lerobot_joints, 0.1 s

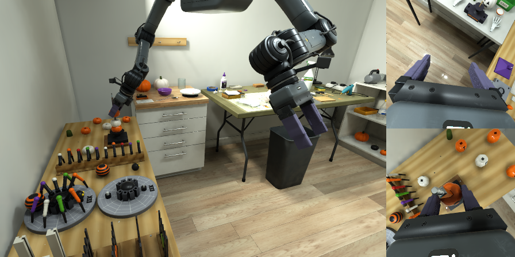R joints 16 35 -72 90 19 -75 -84, 410 -244 909, 41 -38 -83, -68 -73 0, 52. L joints -35 31 28 114 -13 -89 -78, 236 631 1087, -9 64 -77, 99 14 0, 94. Torso joints 766. Base. Camera 715 817 1297, -55 -72 -42, -80 60 2
{"right_j1.pos": 16.4, "right_j2.pos": 35.4, "right_j3.pos": -71.6, "right_j4.pos": 90.4, "right_j5.pos": 18.5, "right_j6.pos": -74.7, "right_j7.pos": -84.3, "right_grip.pos": 55, "left_j1.pos": -34.9, "left_j2.pos": 31.3, "left_j3.pos": 28.0, "left_j4.pos": 113.7, "left_j5.pos": -13.2, "left_j6.pos": -89.4, "left_j7.pos": -77.8, "left_grip.pos": 100, "t1.pos": 765.7, "forward.pos": 0.0, "left.pos": 0.0, "turn_left.pos": 0.0}

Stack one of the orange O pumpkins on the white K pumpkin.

{"right_j1.pos": 16.2, "right_j2.pos": 34.0, "right_j3.pos": -71.9, "right_j4.pos": 87.1, "right_j5.pos": 18.3, "right_j6.pos": -72.6, "right_j7.pos": -83.6, "right_grip.pos": 50, "left_j1.pos": -34.9, "left_j2.pos": 31.3, "left_j3.pos": 28.0, "left_j4.pos": 113.7, "left_j5.pos": -13.2, "left_j6.pos": -89.3, "left_j7.pos": -77.8, "left_grip.pos": 100, "t1.pos": 765.7, "forward.pos": -0.1, "left.pos": -0.1, "turn_left.pos": 0.0}
